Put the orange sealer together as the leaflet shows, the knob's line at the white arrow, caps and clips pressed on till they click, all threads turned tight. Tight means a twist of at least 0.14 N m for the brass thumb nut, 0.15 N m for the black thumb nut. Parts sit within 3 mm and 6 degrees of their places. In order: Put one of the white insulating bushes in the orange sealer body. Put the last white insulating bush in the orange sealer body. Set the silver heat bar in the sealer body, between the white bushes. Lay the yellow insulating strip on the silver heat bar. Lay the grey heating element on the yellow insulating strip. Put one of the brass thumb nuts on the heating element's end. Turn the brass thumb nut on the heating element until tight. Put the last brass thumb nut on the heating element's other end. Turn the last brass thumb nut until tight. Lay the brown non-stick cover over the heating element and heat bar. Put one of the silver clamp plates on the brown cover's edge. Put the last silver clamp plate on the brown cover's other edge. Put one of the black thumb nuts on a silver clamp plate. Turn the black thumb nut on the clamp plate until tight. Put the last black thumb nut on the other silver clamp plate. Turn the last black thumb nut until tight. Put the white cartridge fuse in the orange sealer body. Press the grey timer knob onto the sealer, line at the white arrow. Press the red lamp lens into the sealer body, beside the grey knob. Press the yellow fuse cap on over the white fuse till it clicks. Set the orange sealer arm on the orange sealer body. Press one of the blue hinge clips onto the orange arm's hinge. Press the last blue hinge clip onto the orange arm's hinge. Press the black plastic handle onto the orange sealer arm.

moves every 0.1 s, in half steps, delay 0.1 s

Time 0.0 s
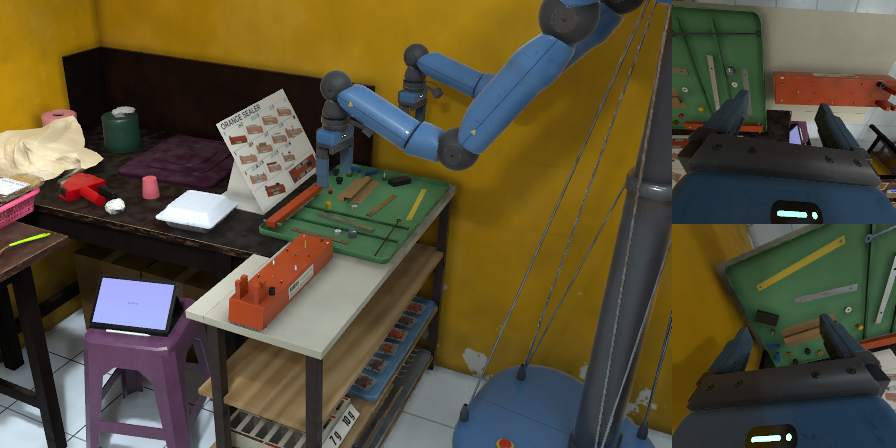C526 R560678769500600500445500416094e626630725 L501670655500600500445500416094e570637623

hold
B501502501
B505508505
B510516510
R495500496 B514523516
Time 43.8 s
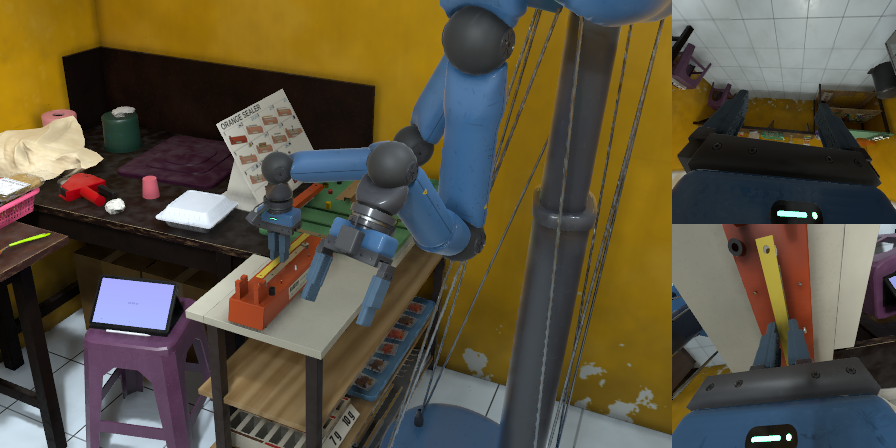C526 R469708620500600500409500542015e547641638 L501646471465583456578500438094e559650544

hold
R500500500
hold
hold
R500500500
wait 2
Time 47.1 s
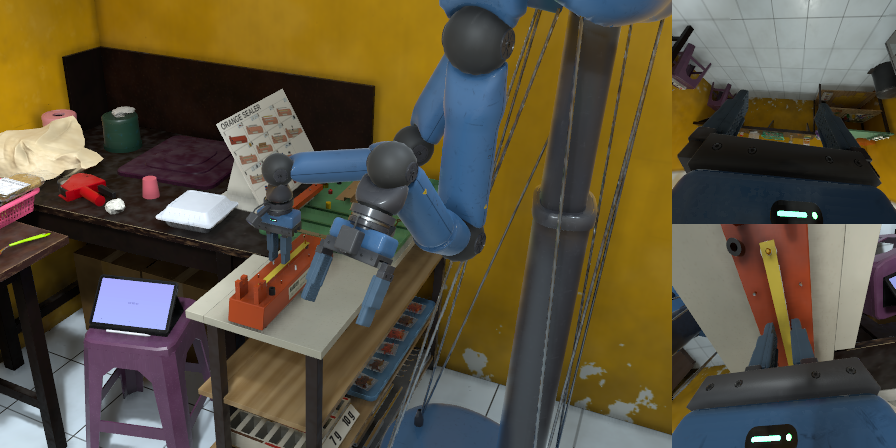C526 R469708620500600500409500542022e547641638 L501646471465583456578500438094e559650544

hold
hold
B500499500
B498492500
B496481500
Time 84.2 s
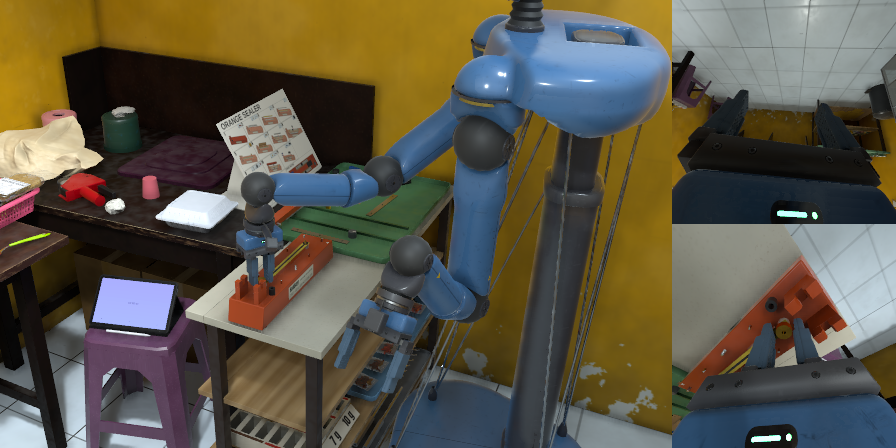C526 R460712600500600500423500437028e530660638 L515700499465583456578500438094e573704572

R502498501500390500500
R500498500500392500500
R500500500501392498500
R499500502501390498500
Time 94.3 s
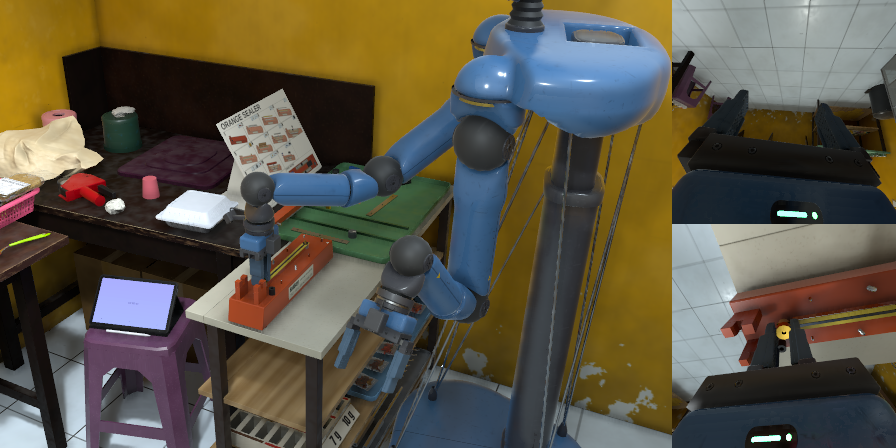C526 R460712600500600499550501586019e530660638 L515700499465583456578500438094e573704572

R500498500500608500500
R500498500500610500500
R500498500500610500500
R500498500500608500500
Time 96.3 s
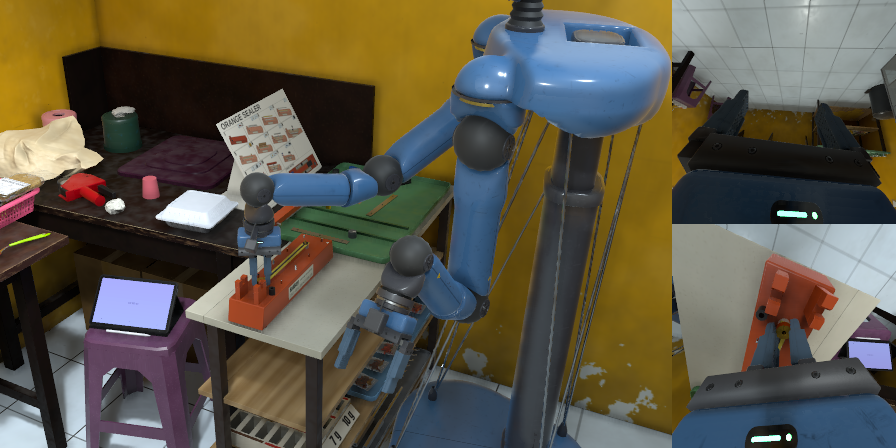C526 R460712600501600500400501501019e530660638 L515700499465583456578500438094e573704572

R499500502500606500500
R501500503500588500500
R501500503500564500500
R501500503500536500500
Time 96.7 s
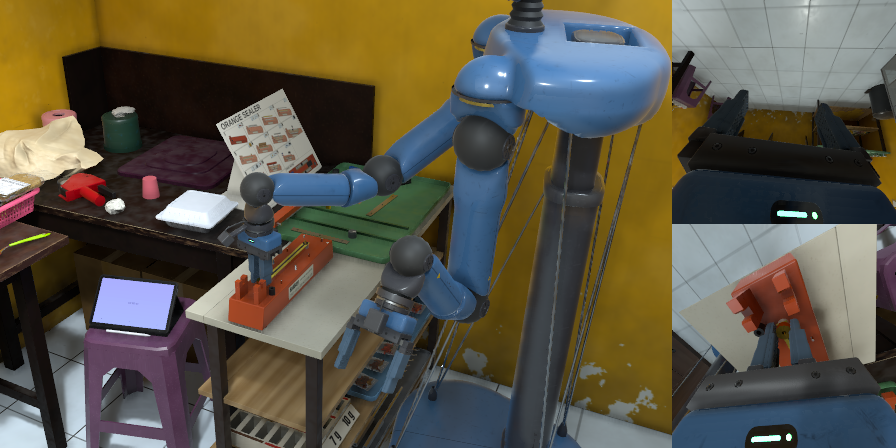C526 R460712600501600500426501567019e530660638 L515700499465583456578500438094e573704572

hold
hold
R499500502500500500510
R499500502500500500509
hold
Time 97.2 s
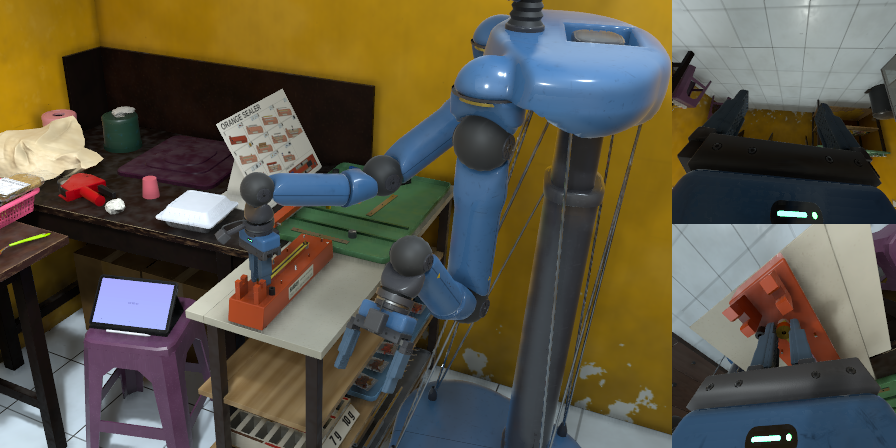C526 R460712600501600500433501575019e530660638 L515700499465583456578500438094e573704572

hold
R502500501500494500500
R503500499500472500500
R501498498500448500500
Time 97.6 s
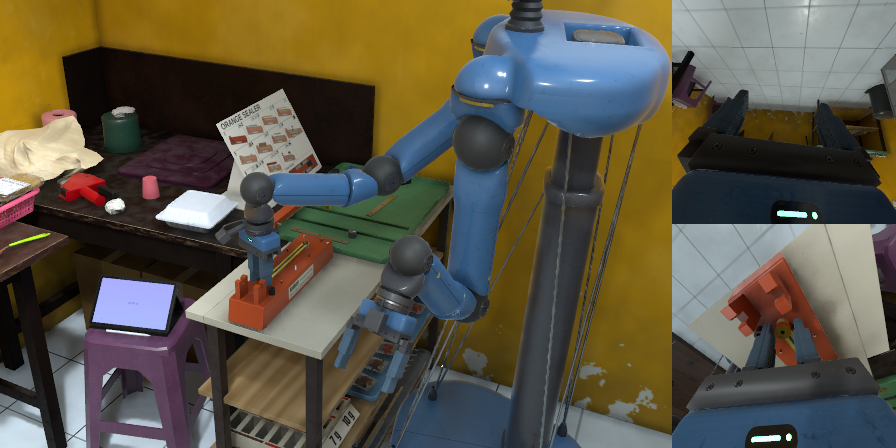C526 R460712601501600500430501571028e530660638 L515700499465583456578500438094e573704572

R500498500500422500500
R500500500500400500500
R500500500500392500500
R500498500500392500500
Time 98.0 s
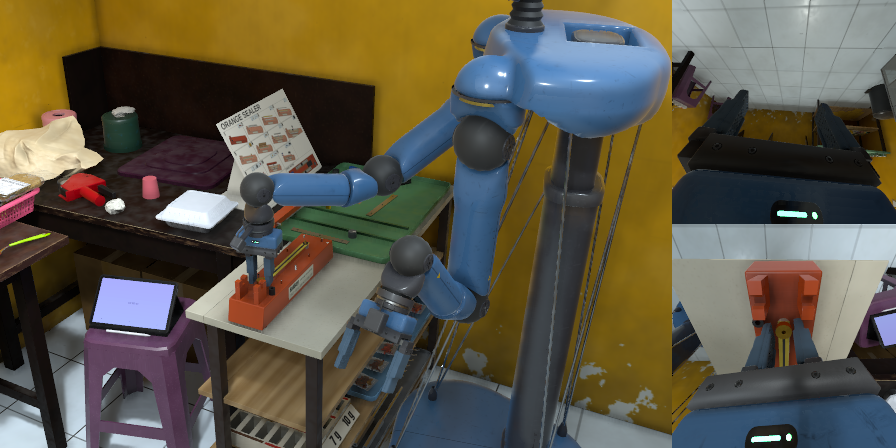C526 R460712601501600500401501515028e530660638 L515700499465583456578500438094e573704572

R502498501500390500500
R502500501500390500500
R500500500500392500500
R500500500500392500500
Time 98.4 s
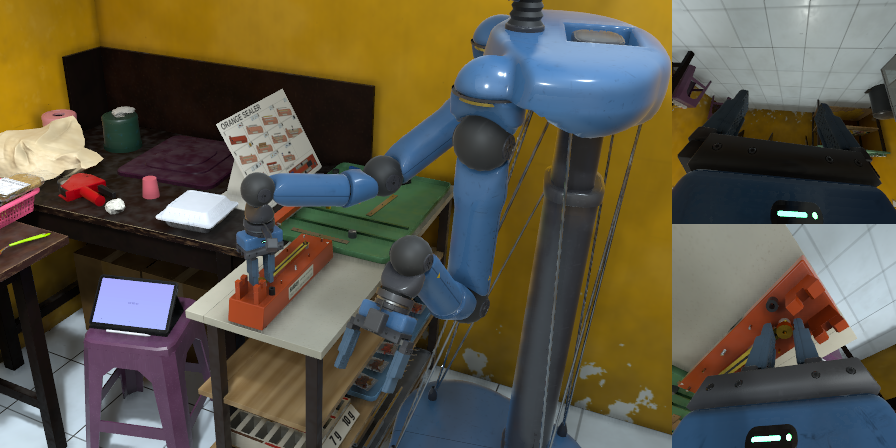C526 R460712601500600500423501436028e530660638 L515700499465583456578500438094e573704572

R500500500500390500500
R500500500500390500500
R500498500500392500500
R500498500500392500500
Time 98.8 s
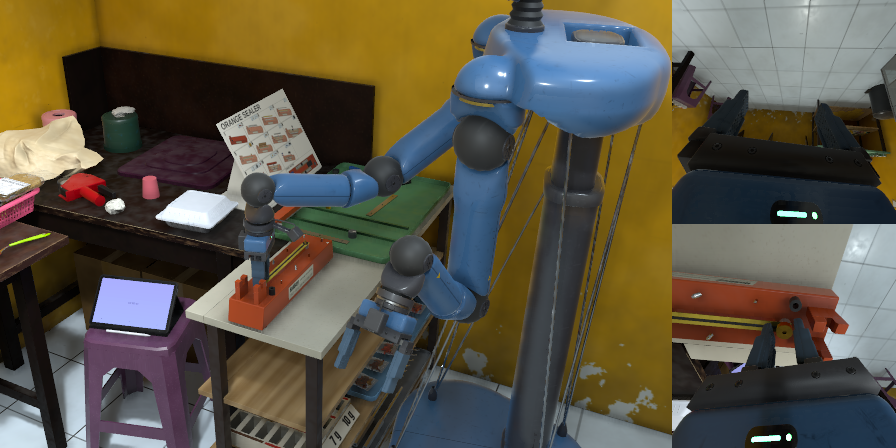C526 R460712601500600500496500400028e530660638 L515700499465583456578500438094e573704572

R500500500500390500500
R500500500500390500500
R500500500500392500500
R500498500500392500500
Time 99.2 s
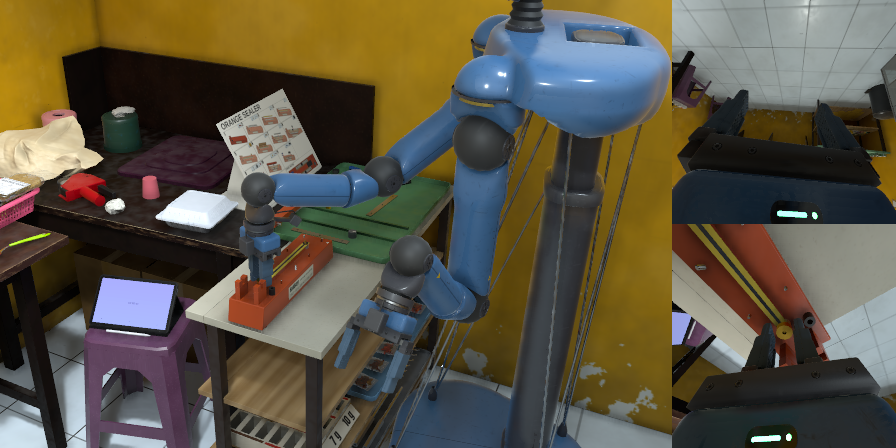C526 R460712601500600500572500430028e530660638 L515700499465583456578500438094e573704572

R500498500500392500500
R500498500500390500500
R502500501500390500500
R502500501500392500500
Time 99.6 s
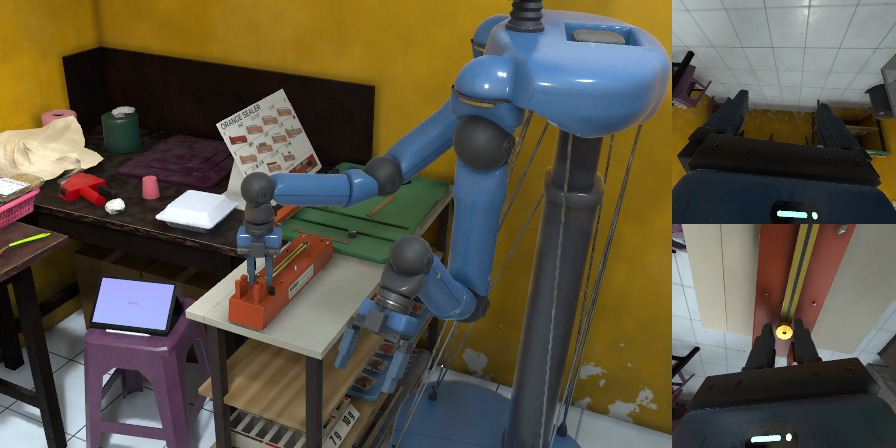C526 R460712601500600500600500507028e530660638 L515700499465583456578500438094e573704572

R500500500500392500500
R500500500500390500500
R500500500500390500500
R500500500499396502500
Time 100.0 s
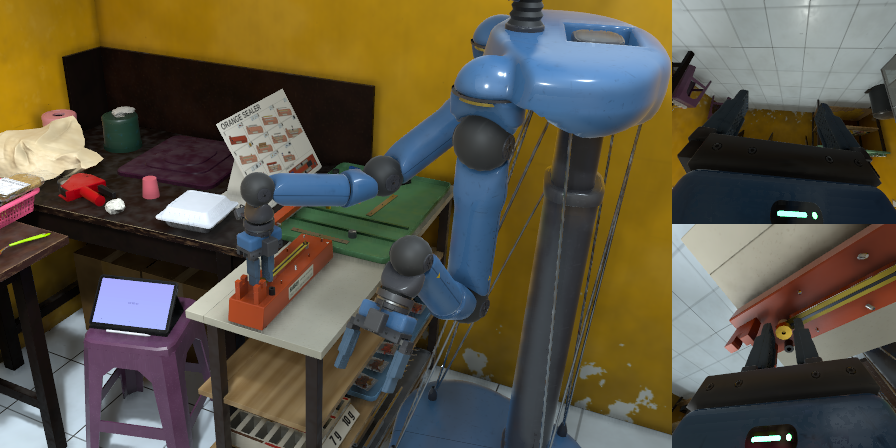C526 R460712601501600500561500579028e530660638 L515700499465583456578500438094e573704572

R500498500499412502500
R502498501500434500472
R500498500500464500500
R500500500
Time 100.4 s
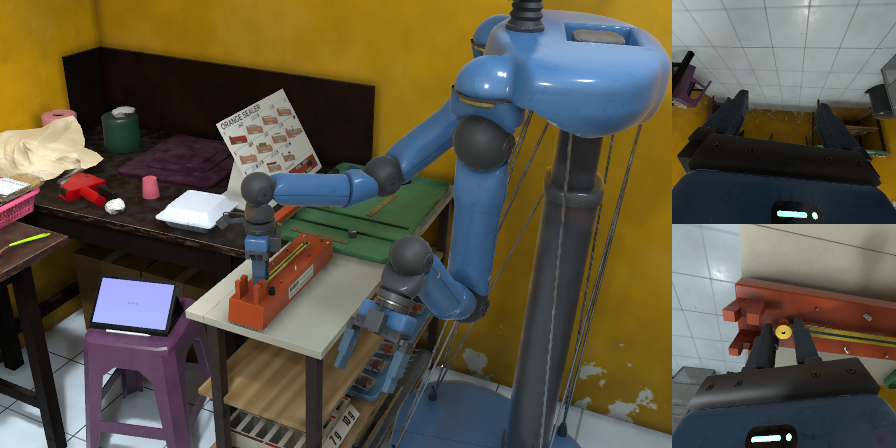C526 R460712601500600500506500600028e530660638 L515700499465583456578500438094e573704572

hold
hold
hold
R500500500500504500500
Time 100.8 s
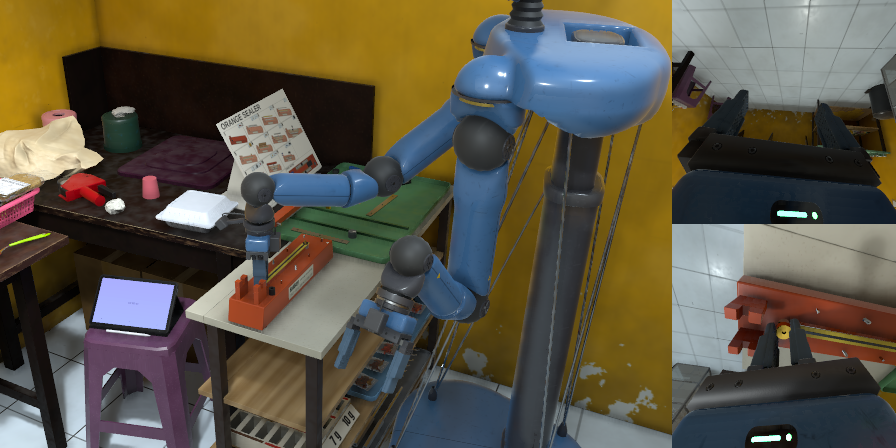C526 R460712600500600499505501600019e530660638 L515700499465583456578500438094e573704572

R500500500500526500500
R500500500500552500500
R500500500500578500500
R499500502500600500500
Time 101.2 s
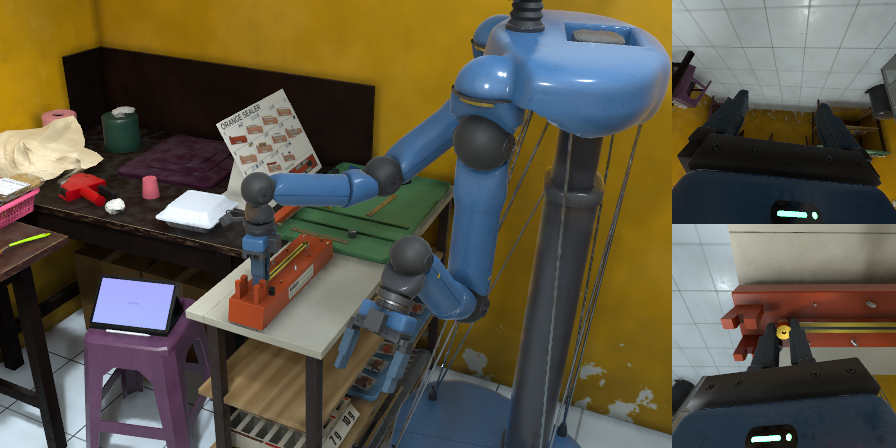C526 R460712600500600500533500595019e530660638 L515700499465583456578500438094e573704572

R499500502500608500500
R499500502500608500500
R500500500500608500500
R500500500500610500500
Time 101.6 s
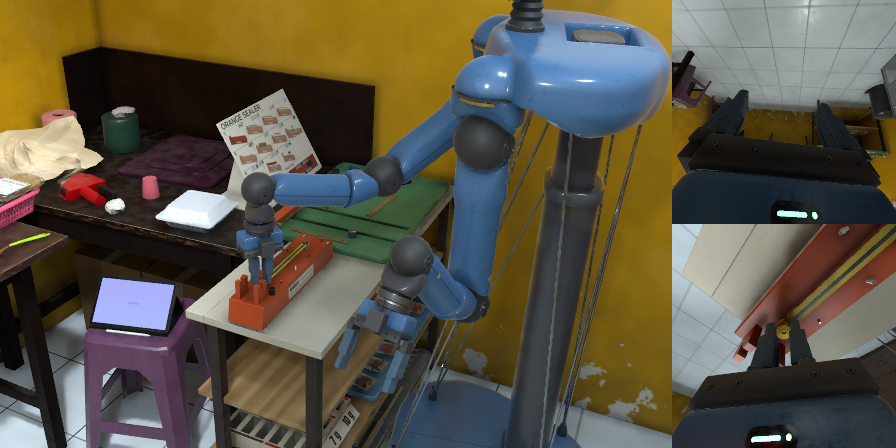C526 R460712600500600500591500541019e530661638 L515700499465583456578500438094e573704572

R500500500500610500500
R499500502500610500500
R499500502500608500500
R499500502500608500500
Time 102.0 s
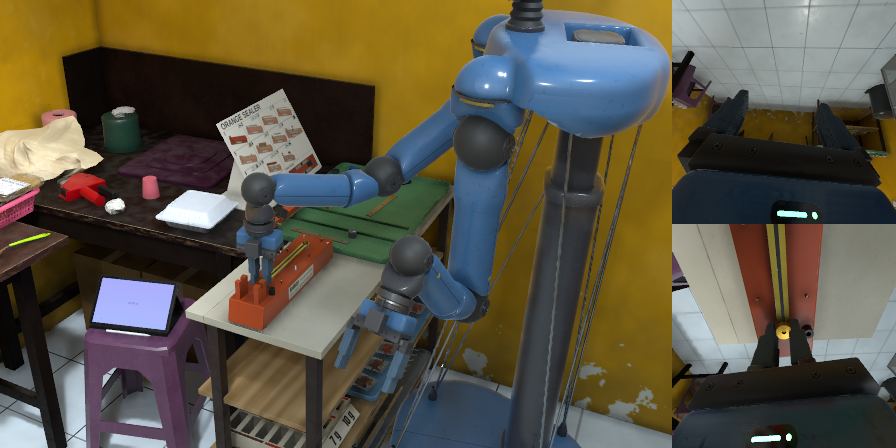C526 R460712600500600500591500459019e530660638 L515700499465583456578500438094e573704572

R499500502500610500500
R499500502500610500500
R499500502500608500500
R499500502500608500500
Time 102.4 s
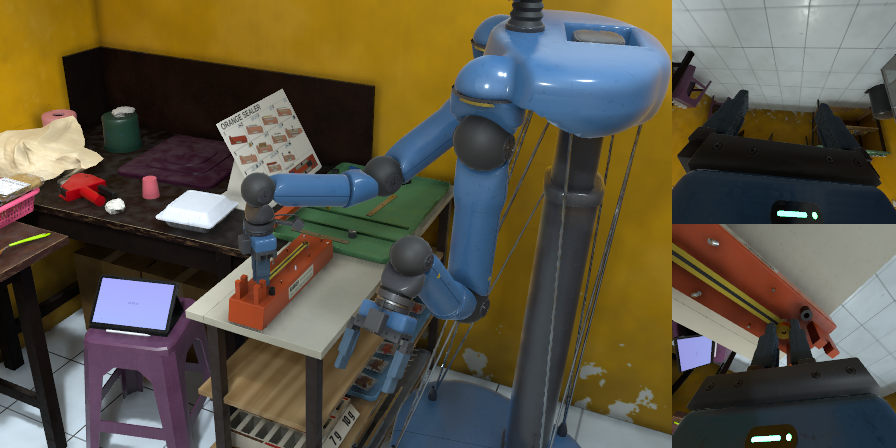C526 R460712600500600500531500405019e530660638 L515700499465583456578500438094e573704572

R499500502500610500500
R499500502500610500500
R499500502500610500500
R499500502500608500500
